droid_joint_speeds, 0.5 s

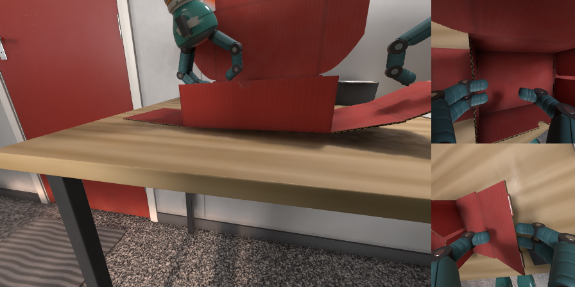R joints 102 93 -57 118 -79 80 -12, 492 -263 74, 15 17 -97, -42 -88 -22, 38, tips 0 -28 129, 12 27 131, -12 26 131. L joints 108 57 -55 95 -87 79 -46, 580 55 75, 12 -40 -91, -32 -88 34, 45, tips 0 32 129, 12 -30 131, -12 -31 130. Torso joints 292. Base. Camera 176 11 94, 93 11 -35, 12 -99 0

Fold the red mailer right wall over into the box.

[0.23, -0.31, 0.06, -0.10, 0.06, 0.33, -0.12, 0.64, 0.000, -0.006, 0.000, 0.000, 0.008, 0.000, 0.000, 0.012, -0.002, 0.00, 0.00, 0.00, 0.00, 0.00, 0.00, 0.00, 0.60, 0.000, 0.000, 0.000, 0.000, 0.000, 0.000, 0.000, 0.000, 0.000, 0.000, 0.000, 0.000, 0.000]
